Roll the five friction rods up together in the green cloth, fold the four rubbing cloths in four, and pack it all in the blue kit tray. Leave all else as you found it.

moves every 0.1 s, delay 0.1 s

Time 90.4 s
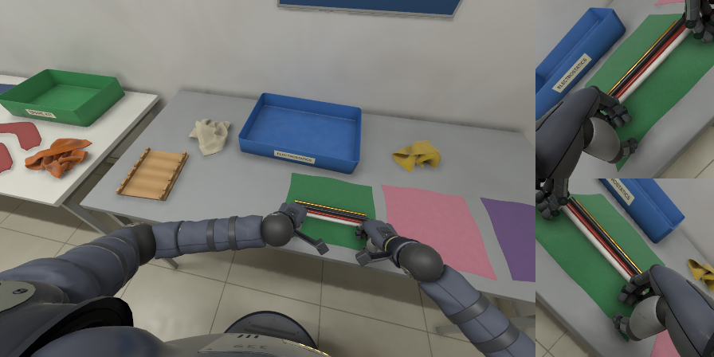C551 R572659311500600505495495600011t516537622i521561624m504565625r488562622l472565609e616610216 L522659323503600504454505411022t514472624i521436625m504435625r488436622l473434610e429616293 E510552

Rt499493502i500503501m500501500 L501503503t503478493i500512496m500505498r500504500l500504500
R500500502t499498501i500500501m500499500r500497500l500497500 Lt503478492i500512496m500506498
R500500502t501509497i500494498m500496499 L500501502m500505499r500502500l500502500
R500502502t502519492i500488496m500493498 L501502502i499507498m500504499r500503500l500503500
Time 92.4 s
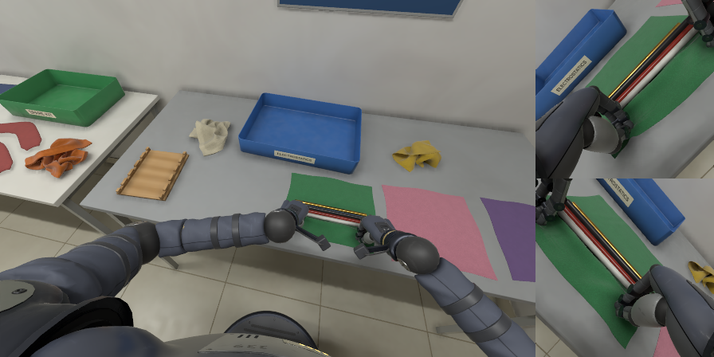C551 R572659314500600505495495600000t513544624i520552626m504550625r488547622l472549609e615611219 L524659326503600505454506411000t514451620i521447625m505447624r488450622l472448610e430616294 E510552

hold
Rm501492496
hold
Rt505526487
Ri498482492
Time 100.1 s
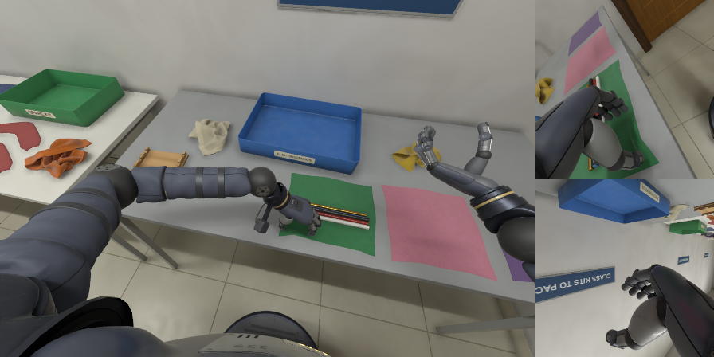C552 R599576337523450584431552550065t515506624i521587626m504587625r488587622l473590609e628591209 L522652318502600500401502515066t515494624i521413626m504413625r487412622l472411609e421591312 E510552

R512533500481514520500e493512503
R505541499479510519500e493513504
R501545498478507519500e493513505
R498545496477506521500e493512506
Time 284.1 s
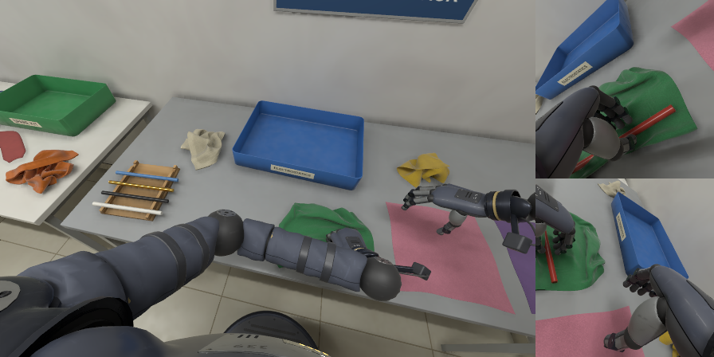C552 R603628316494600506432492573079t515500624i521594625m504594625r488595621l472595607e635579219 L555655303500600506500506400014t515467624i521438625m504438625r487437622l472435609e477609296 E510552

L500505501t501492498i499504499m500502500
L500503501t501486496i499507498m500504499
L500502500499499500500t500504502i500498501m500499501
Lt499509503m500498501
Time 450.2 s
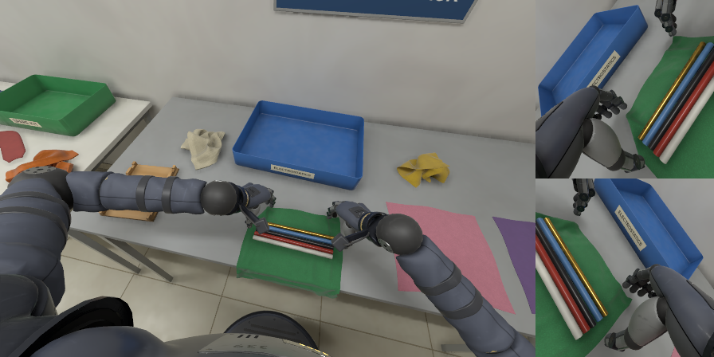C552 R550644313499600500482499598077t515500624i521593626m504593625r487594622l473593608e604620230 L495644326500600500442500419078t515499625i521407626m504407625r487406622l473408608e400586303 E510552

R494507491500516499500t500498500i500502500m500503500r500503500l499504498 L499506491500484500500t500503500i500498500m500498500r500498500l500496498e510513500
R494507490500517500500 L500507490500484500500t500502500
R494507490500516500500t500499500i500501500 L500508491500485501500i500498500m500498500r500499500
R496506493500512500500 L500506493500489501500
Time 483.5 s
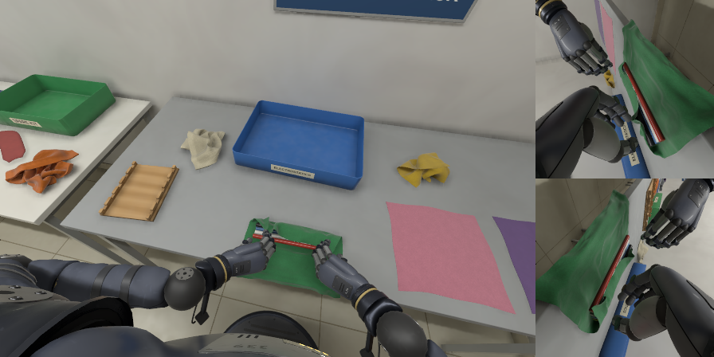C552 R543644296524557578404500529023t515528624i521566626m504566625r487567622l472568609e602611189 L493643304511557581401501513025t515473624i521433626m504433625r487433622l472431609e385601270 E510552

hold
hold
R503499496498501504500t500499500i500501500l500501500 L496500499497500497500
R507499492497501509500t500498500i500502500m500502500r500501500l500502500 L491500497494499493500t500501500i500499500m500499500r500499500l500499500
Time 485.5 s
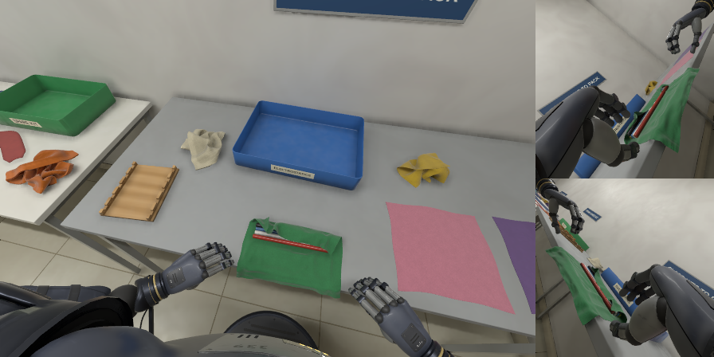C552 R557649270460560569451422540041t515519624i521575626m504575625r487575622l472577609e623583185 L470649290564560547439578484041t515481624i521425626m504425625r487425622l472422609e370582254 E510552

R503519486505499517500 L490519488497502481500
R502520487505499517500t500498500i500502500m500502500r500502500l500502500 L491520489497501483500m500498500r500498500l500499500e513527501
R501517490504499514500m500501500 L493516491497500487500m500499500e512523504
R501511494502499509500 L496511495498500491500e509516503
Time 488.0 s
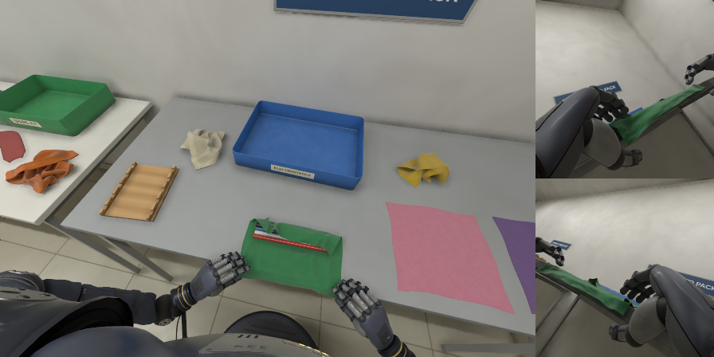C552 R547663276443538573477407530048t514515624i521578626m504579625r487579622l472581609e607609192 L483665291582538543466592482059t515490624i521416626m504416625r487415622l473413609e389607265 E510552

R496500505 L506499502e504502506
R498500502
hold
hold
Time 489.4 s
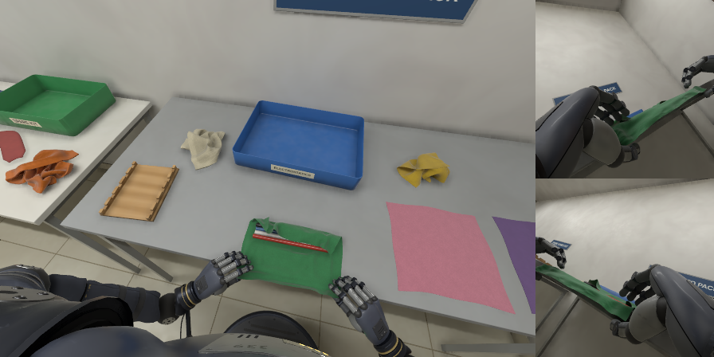C552 R546662278443538573477407530036t515522624i521573625m504574625r487571622l472573609e607609192 L484663291582537543467593483043t515482624i521424626m504423625r487425622l473422609e388606266 E510552

R500498498i500496500m500495500 L499498498t500497500m500505500l500504500
R500498499t500504500i500496500m500495500r500497500l500497500 L499498498t500497500i500505500m500505500r500504500l500504500
R500498499i500496500m500496500 L498497498t500496500m500504500l500503500
R500498498t500505499i500499500m500499500r500496500l501496500 L498497499t500498500m500501500r500505500l500506500
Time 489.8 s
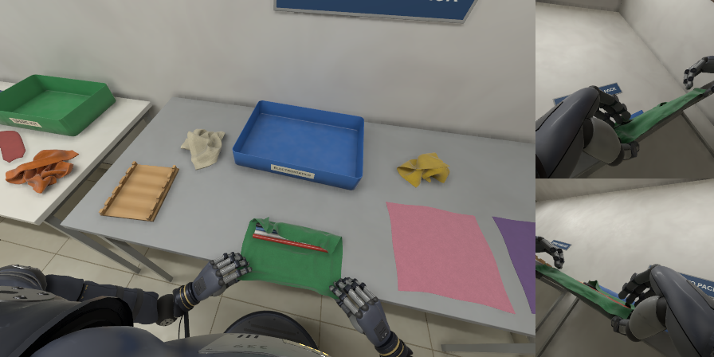C552 R546661277443538573477407530026t515527625i521568625m504568625r487567622l472569609e608608191 L484662290582537543467593483033t515478624i521430626m504429625r487430622l472427609e387605266 E510552

Rt500502500i500498500m500497500r500498500l501498500 L499498498t500492499i500505499m500502500r500505500l500506500
R501499499t500502499i500499500m500499500r500496500l500496500 L499498498t500496500i500504500m500505500l500504500
R501498498t500507498i500497499m500498499r500497500l500497500 L499497498t500497500l500501500
R500498498t500502500i500496500m500496500r500498500l500498500 L499497498t500499500i500501500m500501500r500503500l500503500
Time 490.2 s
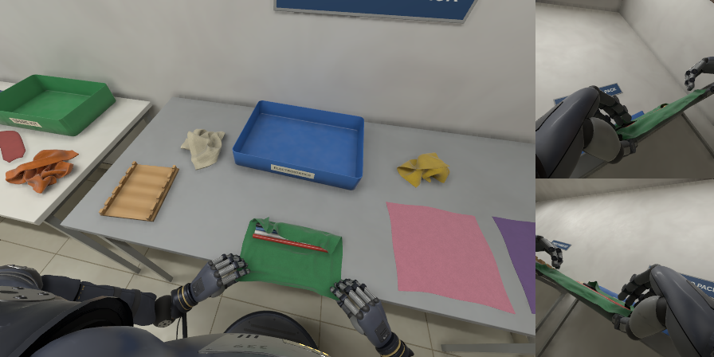C552 R547660276443538573477407530020t515530624i521566625m504565625r487563622l472565609e608607191 L483661289582537543467593483023t515472624i521435625m504433625r487435622l472433609e387604266 E510552

R500499498 L498498498t500492498i500504499m500501499r500504500l500504500
R500499498t500499502r500499500l500499500 L498498498t500497500i500503500m500504500r500502500l500502500
R500498498t500502500i500500499r500496500l500496500 L498498498t500501500i500499500m500500501r500502500l500502500
R501498498t500508498i500497499m500498499r500495500l500495500 L498498498t500498500i500501500m500501500r500503500l500502500
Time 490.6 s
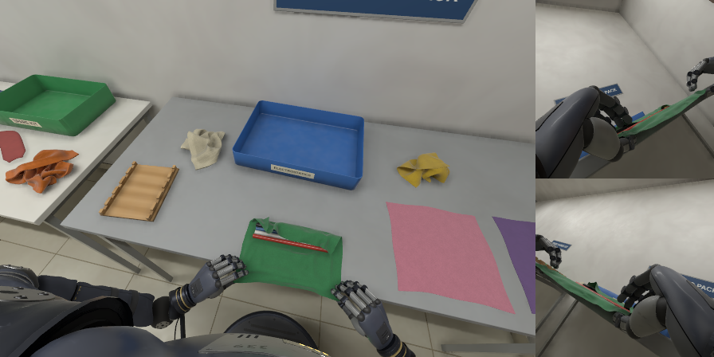C552 R547660275443538573477407530015t515532625i521562625m504562625r487562622l472564609e609607190 L482660288582537543467593483016t515468623i521438625m504436625r487438622l472436609e386604265 E510552

R501499497t500502499i500501500m500499500r500497500 L498498498t500500501i500503500m500503500r500501500l500501500
Rt500506498i500498500m500498499 L499498498t500499500i500501500m500502500r500502500l500502500
R500499499t501510497i500495499m500497499 Lt501492498i500504499m500503499r500503500l500503500
Rt501513496i500493498 Lt500499500i500501500m500501500
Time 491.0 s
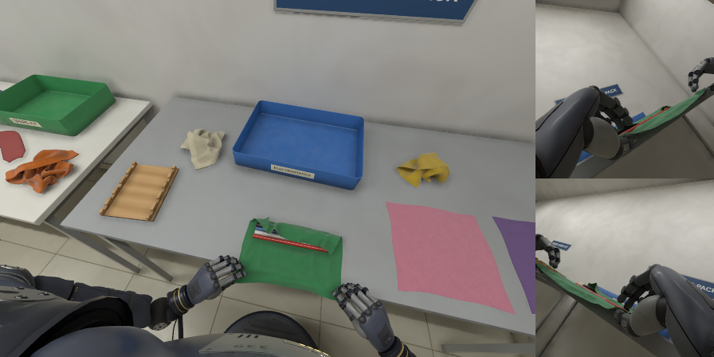C552 R547659275443538573477407530006t515539622i521560624m504560624r487558622l472559609e609606190 L482659287582537543467593483014t515468624i521439625m504438625r487441622l472438609e385603265 E510552

Rr500499500 Lt500494498i500503499m500502499l500502500
Rt499491503i500504501m500502501 Lt499503502i500499501m500501501r500497500l500497500
Rt500495502i500501501m500501501r500498500l500499500 Lt500498500i500501500m500501500r500501500l500501500
Rt500497501 Lt501492498i499504499m500502499
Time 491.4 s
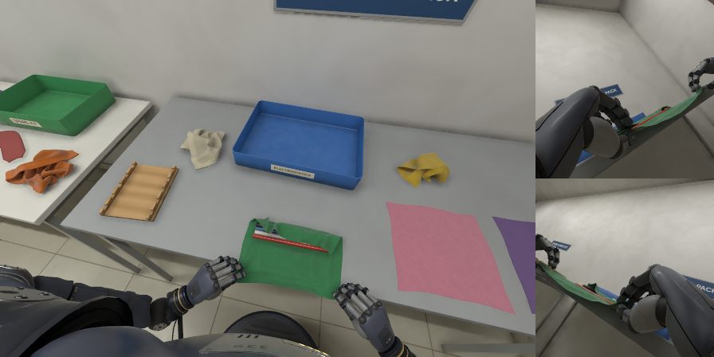C552 R547659274443538573477407530003t515541622i521559624m504559624r487557622l472559609e609606190 L482659287582537543467593483009t515464624i521440625m504440625r487441622l472439609e385603265 E510552

Rt500494502i500501501m500501501r500504500l500504500 Lt500502500i500499500m500499500r500498500l501498500
Lm500499501
Lt499507502m500499501
Rt500502500i500498500m500497500r500497500l500497500 Lt500501501i500501501m500502500r500503500l500503500
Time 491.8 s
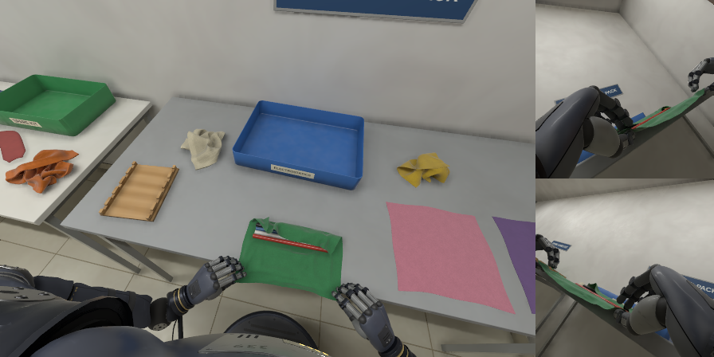C552 R547659274443538573477407530010t515535624i521560625m504560625r487560622l472562609e609606190 L482659287582537543467593483010t515465624i521440625m504440625r487440622l473438609e385603265 E510552

Rt500506500i500495500m500494500r500495500l500495500 Lt500496501i500504501m500505500r500506500l500505500
Ri500495500r500495500l500495500 Lt500495500i500505500m500505500l500505500
Rt500505500i500495500m500494500r500495500l500495500 Lt500495500i500507500m500505500r500506500l500506500
Rt500506500i500495500m500494500r500495500l500495500 Lt500495500i500507500m500505500r500506500l500505500
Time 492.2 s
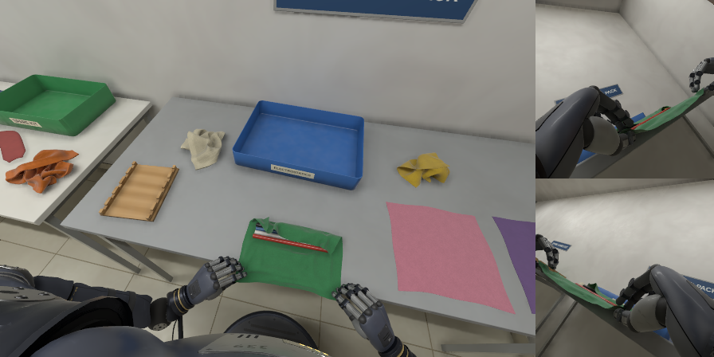C552 R547659274443538573477407530000t515540625i521556626m504554626r487555622l472557609e609606190 L482659287582537543467593483003t515462625i521444626m504444625r487445622l473443609e385603265 E510552

Rt500506500i500494500m500494500r500494500l500495500 Lt500495500i500507499m500505500r500506500l500506500
Ri500493499m500494499r500494500l501494500 Lt500494500i500507498m500505500r501505500l500505500
Ri499496499m500497499 Lt500493499m500505499
Rt500514496i499491497m501494498 Lt500494498i499504498m500501499
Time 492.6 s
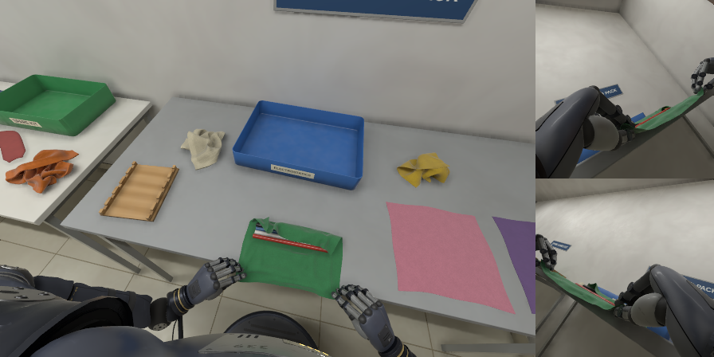C552 R547659275443538573477407530000t516540626i522553626m503550627r487548622l472550610e609606190 L482659287582537543467593483000t515460626i522449626m504450626r487452622l472450610e385603265 E510552

Rt501521493i499488496m501493497 Lt501488496i499508497m500503498r500501499
Rt502524491i499486495m501492496 Lt502481493i498511496m501505498
Rt501524491 Lt503478491i498512495m501505497
hold
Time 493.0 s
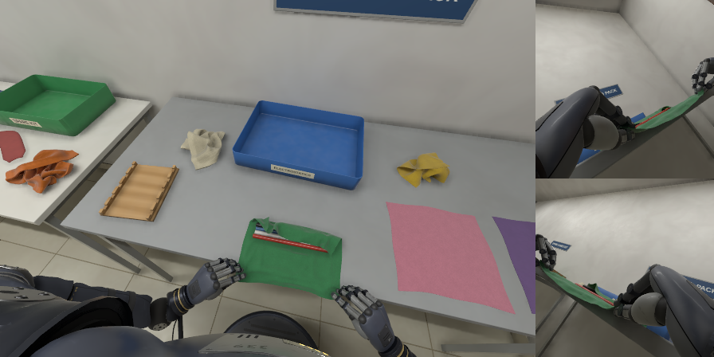C552 R547659275443538573477407530000t516542626i523552626m504548626r487547622l473549609e609606190 L482659287582537543467593483000t514460625i521449626m504451625r487452622l472451610e385603265 E510552

hold
Lt503479492m500505498
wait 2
R501496501499500499500 L500495502499500501500
R501492502498500498500 L500490503498500502500
R501488503497500498500 L500486505498500504500
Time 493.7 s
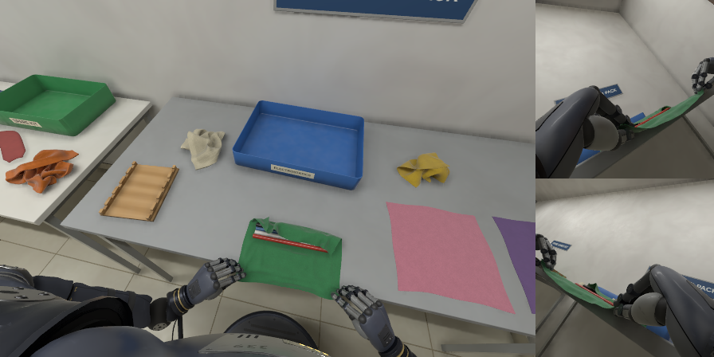C552 R547658275443539573476408531000t516542626i523552626m504547626r487547622l473549609e610604189 L482658288582538543466592482000t514460625i520449626m504451625r488453622l472451610e384601265 E510552

R501485503496500497500 L500483506498500505500
R501484504495500496500 L500482506497499505500
R502484506494501496500 L501483507496499506500
R502483507494501495500 L502483509496500507500
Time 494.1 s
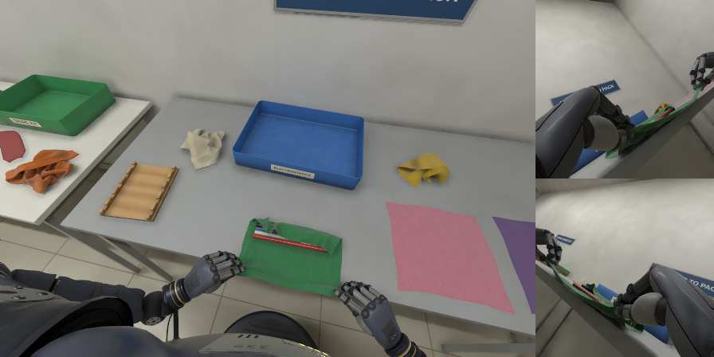C552 R548652276446547570471412537000t516542626i524552626m504547626r487547622l473549609e615598188 L482651290578546542459589478000t514460625i520449626m504451625r488453622l472451610e378593266 E510552

R502483509493500494500 L502483510496500508500
R502484510492500494500 L503484510495500509500
R502484511492500494500 L503484510495500509500
R502485512492500494500 L503485512495500510500
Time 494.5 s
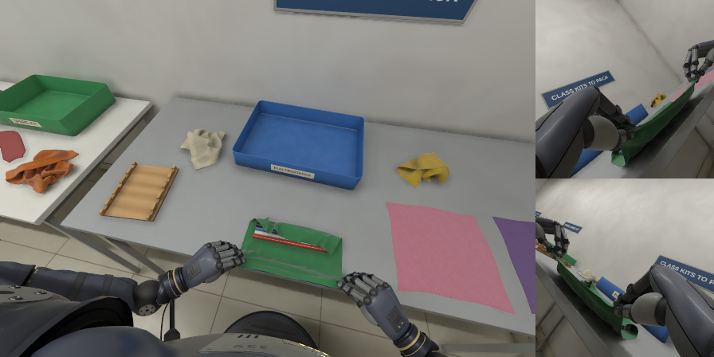C552 R549645280451559564464419546000t516542626i524552626m504547626r487547622l473549609e621590188 L483644294571559538448581472000t514460625i520449626m504451625r488453622l472451610e374585266 E510552

R502486514491501493500 L503486513495500510500
R502487515491501493500 L504487514495499510500
R502488515491501493500 L504488515495498510500
R502489515491501493500 L504489515494499510500
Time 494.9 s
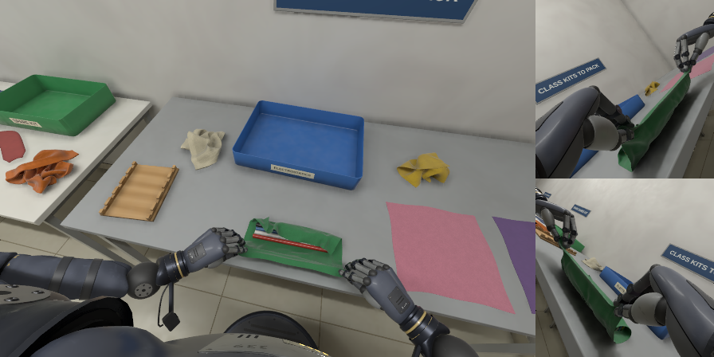C552 R550640286458572556457430557000t516542626i524552626m504547626r487547622l473549609e624587190 L484639300561572534437570465000t514460625i520449626m504451625r488453622l472451610e372579267 E510552

R503490516491502494500 L504490516494499509500
R503492517491502494500 L505492516495498509500
R503494517492502494500 L505495516495498509500e504493519
R503497517492501493500 L504497517495498510500e506491524
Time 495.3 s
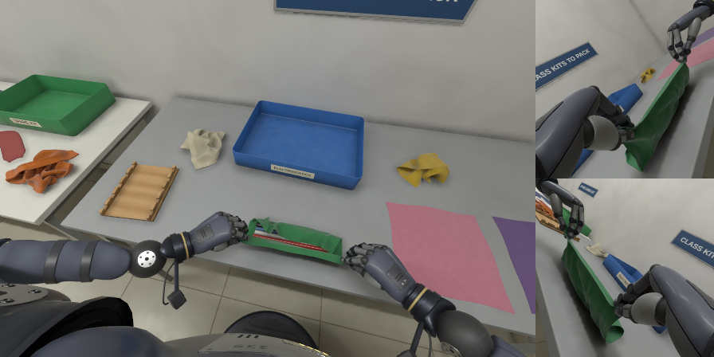C552 R551636293466582546452443567000t516542626i524552626m504547626r487547622l473549609e625589195 L485636307550582528429557459000t514459625i520449626m504451625r488453622l472451610e373577272 E510552

R503499518491502494500 L504499518495498510500
R503499519491502494500 L505501517494498510500
R503499518491502494500 L505501518494498509500
R504500518491502494500 L504500518494498509500
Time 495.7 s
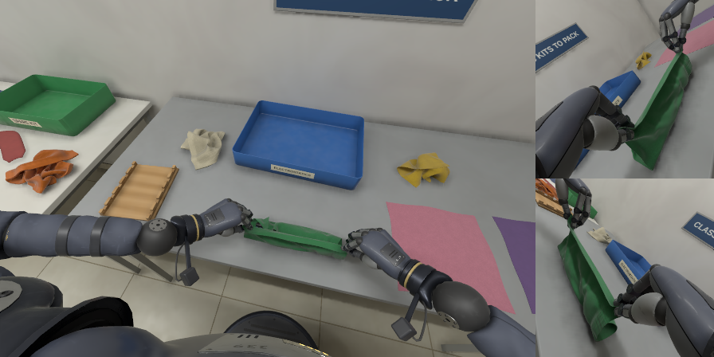C552 R552636300475590535449457574000t516542626i524552626m504547626r487547622l473549609e625594204 L487635314537590522423543453000t514459625i520449626m504451626r488453622l472451610e377573283 E510552

R504501519491503494500 L504501518494498510500
R503502519491503494500 L505502518494497510500
R503503518491503494500 L505503518494496510500
R503506517491504494500 L504506516494496509500
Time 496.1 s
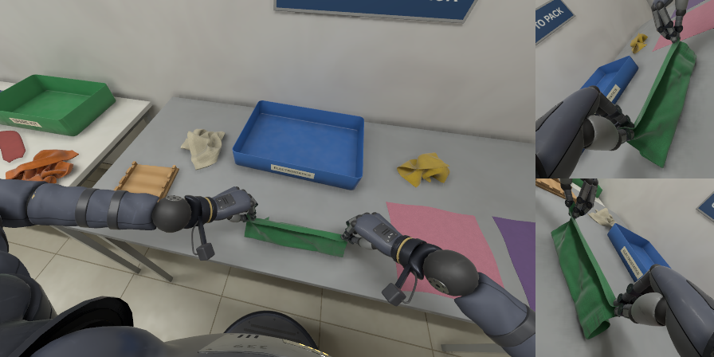C552 R554637308485596523449472581000t516543626i524552626m504547626r487547622l473549609e623601216 L489636322523596515420528447000t514459625i520449626m504451626r488453622l472451610e384569295 E510552

R503509515492504495500 L503509515494497508500
R503511514492504495500 L503511514494496508500
R502512513492504495500 L504512513494496508500
R502513513491504495500 L504513512494496508500e521494520
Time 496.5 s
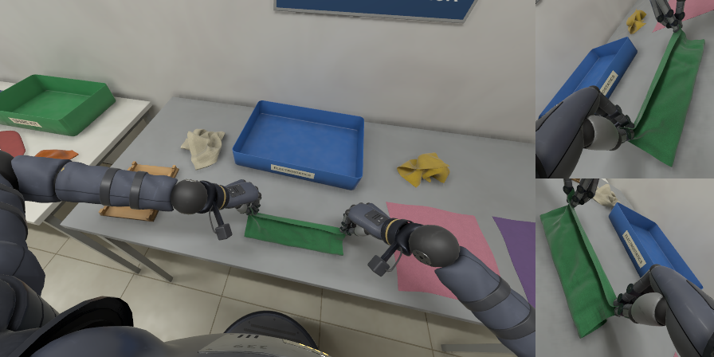C552 R555641314493599512452487587000t516543626i524552626m504547626r487547622l473549609e618608226 L490640328511599507421513441000t514459625i520449626m504450626r488453622l472451610e391567304 E510552

R503514512490504495500 L503514512494496509500
R503515510490504495500 L503515511494496509500
R502516509491504495500 L502516509493495508500
R502513507493504496500 L501513506495496507500
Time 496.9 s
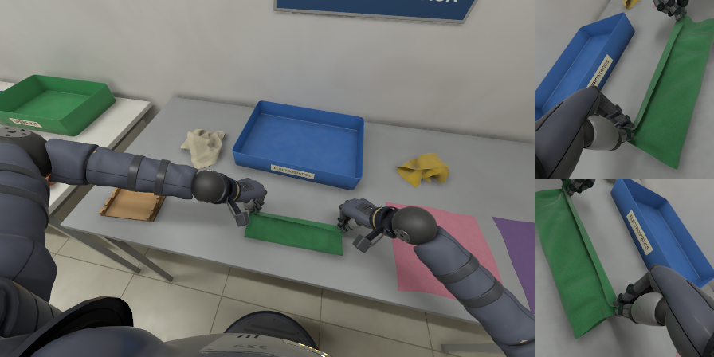C552 R556648318501600497457503590000t516543626i524552626m504547626r487547622l473549609e613612236 L491647332498600498423497436000t514459625i520449626m504450626r488453622l472451610e401565311 E510552

R501509504495503497500 L500509503497498505500
R501505501 L500505501498499502500
hold
R501501499500500499500 L499501500
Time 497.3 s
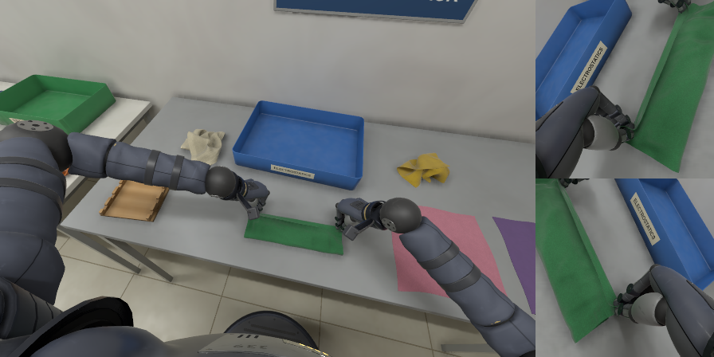C552 R556651320504600491460510591000t516543626i524552626m504547626r487547622l473549609e611613238 L492650334493599493426490434000t514459625i520449626m504450626r488453622l472451610e404565314 E510552

hold
hold
hold
R502502500497501499500 L500502500498499503500
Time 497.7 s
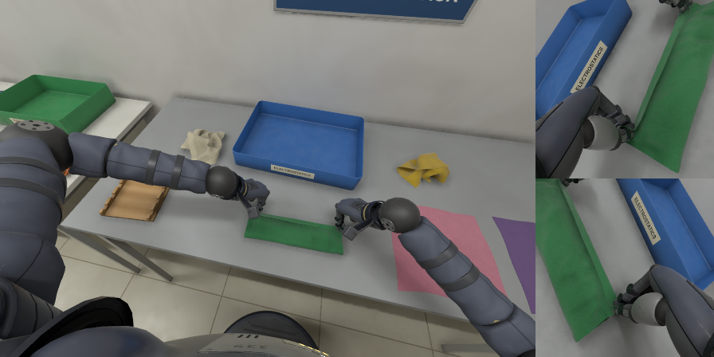C552 R556651320504599491460510591000t516543626i524552626m504547626r487547622l473549609e611613239 L492650334493599493426490434000t514459625i520449626m504450626r488453622l472451610e404565314 E510552

R501503501494502498500 L500504501496498505500
R501504502491503496500 L501506503494497507500
R501506503489503495500 L501507504492496509500
R500506503488503495500 L501507503491496510500
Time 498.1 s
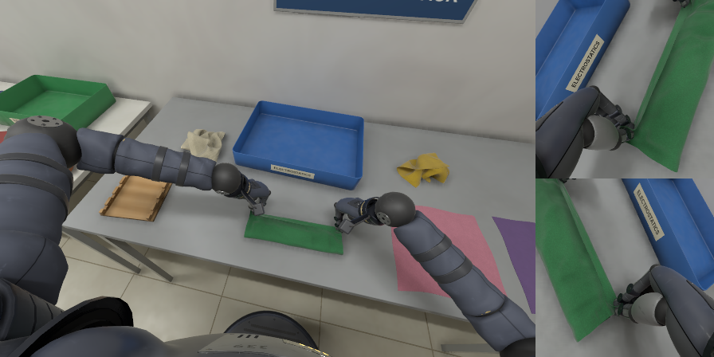C552 R556652320508598480463521591000t516543626i524552626m504547626r487547622l473549609e608614246 L492652334485598485429479432000t514459625i520449626m504450626r488453622l472451610e411564318 E510552

R500506503488503496500 L501507503491496509500e523494511
R500506502488503496500 L501507503491497509500
R501506502488504495500 L501507503492497509500
R501505502491503496500 L501506501493497507500
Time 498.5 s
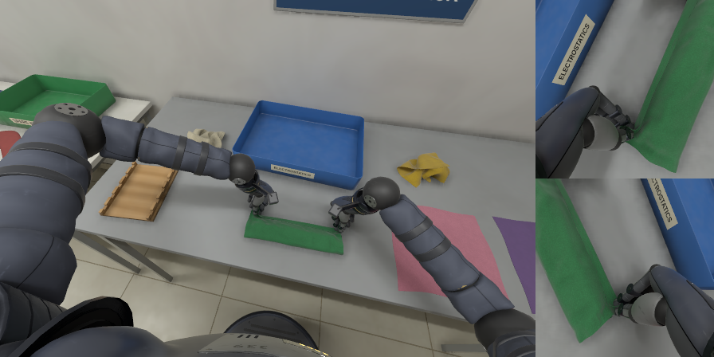C552 R556654321512592463469539587000t516543626i524552626m504547626r487547622l473549609e602614255 L492654335473592471437461433000t514459625i520448626m504450626r488453622l472451610e420562322 E510552

R501504501494502497500 L500504501495498505500
L499502500
hold
hold
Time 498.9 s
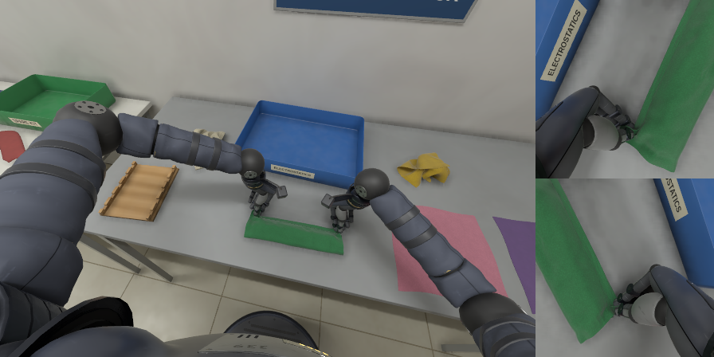C552 R556655321514588455473547584000t516543626i524552626m504547626r487547622l473549609e601614258 L492655335469588465441453434000t514459625i520448626m504450626r488453622l472451610e423562323 E510552

hold
Rm501495497
Rt500517494i496489496m501497498r500501500l500501500 Lt503485494i500510496m500503497r500498500l500499500
Rt499502498i497499499m500506499r500508500l499509501 L498500501t502498498i501497500m500495499r500492500l499492500
R502500499t499501499i498497499m500503499r500504500l500504500 Lt501501499i500499499m500496499r500493500l500494500
Rt500491498i499507499m500510499r501507499l500509500 Lt501511500i500489499m500488500r500491500l500489500
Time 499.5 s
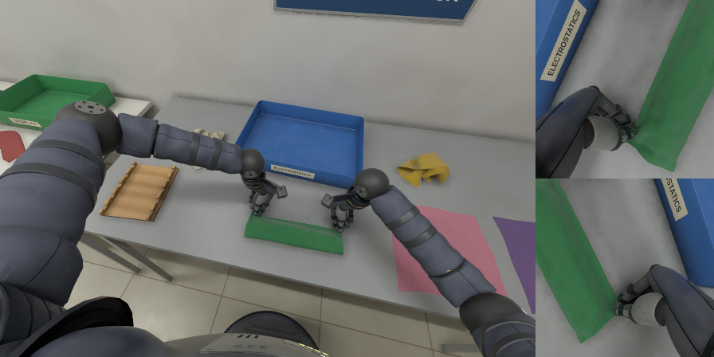C552 R556655321514588455473547584000t514542625i522552626m504551626r487551622l472554610e601614258 L492655335469588465441453434000t514458624i522446626m504447625r488448621l472446609e423562323 E510552

R502500500t502488498i499513498m500513499r500511500l500510500 L499500500t501513500i499489499m500490500r500491500
Rt502487498i499515497l500508500 L500499500t500509500i500492499m500493500r500492500l500494500
Rt500494500i500507500m500504501l500505499 Lt500503500i500499500l500496500
Rt500500501i500500501r500502500 Lt500499500
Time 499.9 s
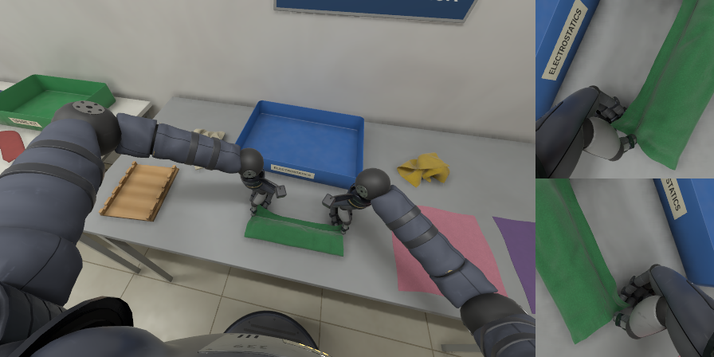C552 R556655321514588455473547584020t516530623i520565624m504564624r487562622l472563610e601614258 L492655336469588465441453434018t515470624i521436625m504437625r488438621l472437610e423562323 E510552

Lm500501500
Rl500501500
Rr500501500 Lm500500501l500499500
R502498501 L499499502501500500500
R505496503501500500500t499499500m500501500r500501500l500501500 L497497504502500499500t500501500i500499500m500499500r500499500l500499500
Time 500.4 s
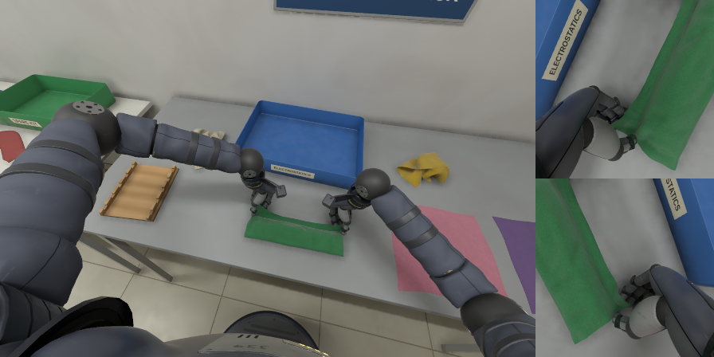C552 R556655321514588456473547584017t516531624i521563625m504563625r487563622l472565609e601614258 L492655336469588465441453434016t515469624i521438625m504437625r488437621l472435610e423562322 E510552

R508494505502500501500 L494495507502500498500
R509493505504500502500t500497500i500502500m500503500r500502500l500503500 L493493509502500498500t500503500i500497500m500497499r500497500l500497500
R509491504506500502500t500498500r500502500 L493491508504500497500m500498500
R508489501507501502500t500498500i500503500m500502500r500502500l500502500 L493489505506499495500t500503500i500497500m500497500r500497500l500497500
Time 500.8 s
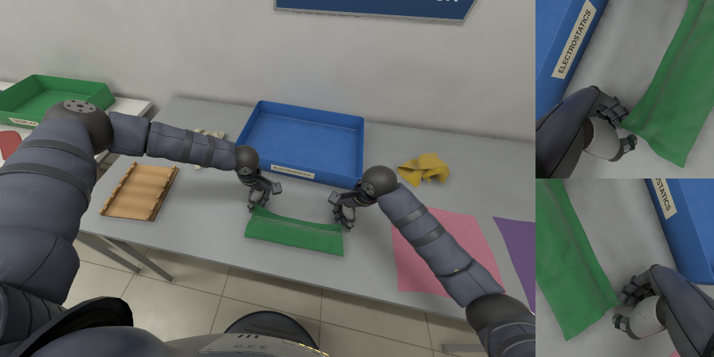C552 R560652323513591459472542586020t515529624i521564625m504565625r487565622l472567609e604613256 L490653339471590468440457433020t515471624i521435625m504435625r488435621l472433610e418560321 E510552

R507487498508503502500t500497500i500503500m500503500r500503500l500503500 L493487501507498494500t500503500i500497500m500497500r500497500l500497500
R504486497509503502500m500502500 L494485499507497493500t500503500m500497500
R503485496510504503500t500495500i500504500m500504500r500505500l500505500 L494485498508496493500t500504500i500496500m500496500r500496500l501496500
R502486495511504503500t500498500i500502500m500502500r500502500l500502500 L495487497509496493500r500497500
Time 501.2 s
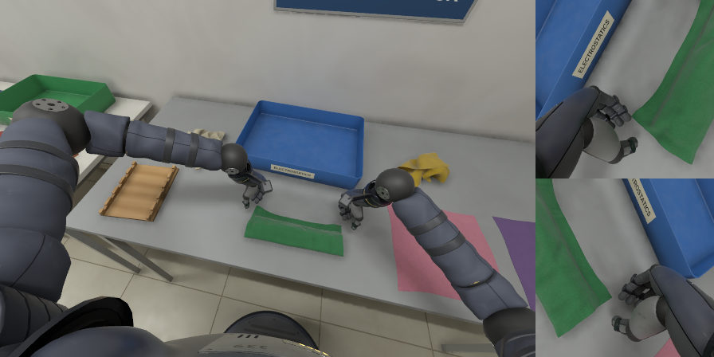C552 R562647323509595471474530592026t515526624i521567625m504568626r487568622l472570609e609612249 L487647340481596478439470427027t515474624i521432625m504432625r488431621l472429610e409558317 E510552

R502489495509503502500t500497500i500504500m500504500r500504500l500503500 L497489496507497494500t500504500i500497500m500497500r500497500l500497500
R501493496506502502500t500498500r500502500 L498492496505498496500
R500497498503501501500 L499496498e497498498
hold
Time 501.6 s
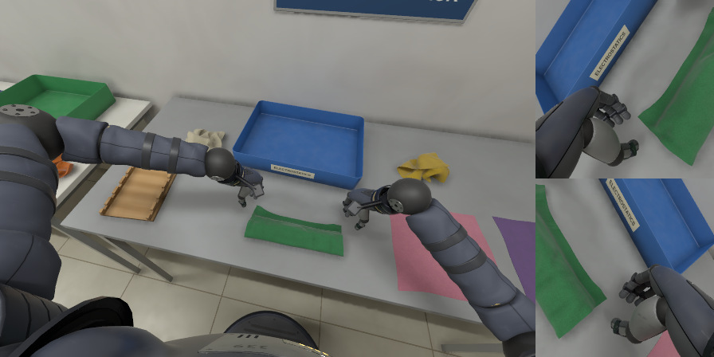C552 R563643322504598482477518596034t515523624i521572625m504572626r487572622l472574609e611612244 L486643339489598487440483422034t515478624i521429625m504428625r487428622l472426610e403558314 E510552

hold
R500500500
Rt500497500i500502500m500502500r500502500l500503500 L500500499500500499500t500502500i500498500m500498500r500498500l500498500
R498499498502502501500 L501499497501498499500
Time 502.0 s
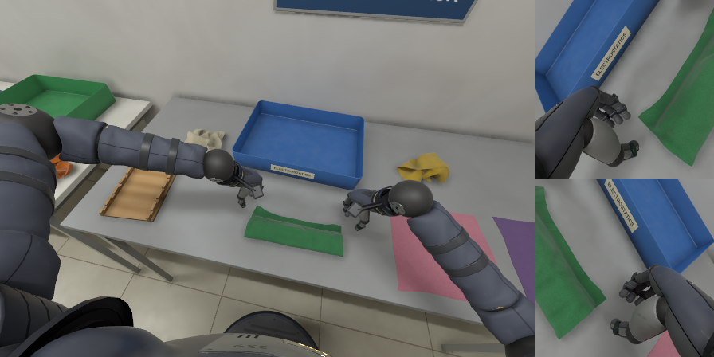C552 R563643322504598483478518596035t515522624i521572625m504572626r487572622l472574609e611612244 L486643339489598486440482422035t515478624i521428625m504428625r487428622l472426610e403558314 E510552

R495498496503504501500r500502500 L502499495502496499500t500503500i500497500m500497500r500497500l500497500
R493497494504505500500t500496500i500504500m500504500r500504500l500504500 L503498491504495498500t500504500i500496500m500496500r500496500l500496500
R491498492506506500500t501498500i500502500m500502500r500503500l500502500 L503498489505494497500t500503500m500497500r500497500
R490498491507507501500t501494500i500506500m500506500r500506500l501505500 L504498488505493496500t500506500i500494500m500495500r500495500l500494500
